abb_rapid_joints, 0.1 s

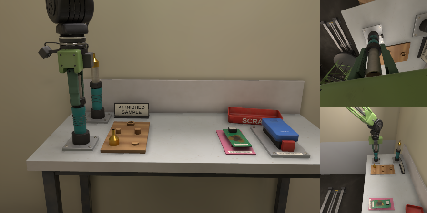R joints -6 42 93 0 45 128, 913 88 121, 0 0 -100, 85 -53 0, 36. Torso joints 617. Camera 179 312 340, 80 -52 -30, -55 -84 0
MoveAbsJ [-5.9,42.4,92.8,0.0,44.6,127.8], vmax, fine, tool0;
g_MoveTo 36.2;
Set_torso [617.4];

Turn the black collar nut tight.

MoveAbsJ [-5.8,42.4,92.7,-0.1,44.6,147.9], vmax, fine, tool0;
g_MoveTo 29.9;
